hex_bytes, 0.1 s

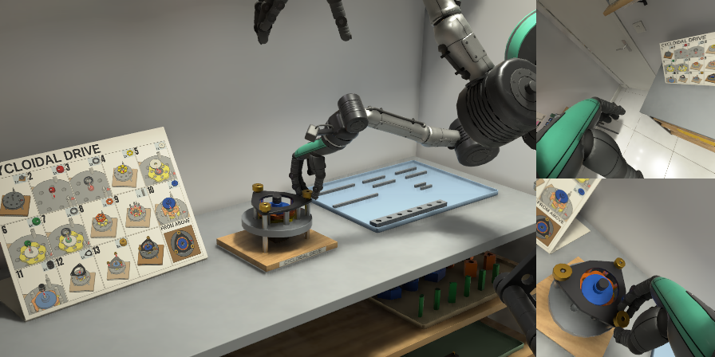R 87 641 1712, -1 100 1, -70 -1 72, 20, tips 14 28 124, 24 65 126, 5 62 125, -10 43 56, -22 42 51. L 52 207 1198, 0 100 0, 100 0 3, 96, tips 15 12 123, 21 -106 124, 4 -106 125, -13 -107 122, -28 -104 102. Base. Camera 1572, 0 34 94, 100 0 0

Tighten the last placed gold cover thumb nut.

8087F780880780C555C177F67F2801800800800800800800800800800800800800800800800800800800000800800800800800800800800800800800800800800800800800800
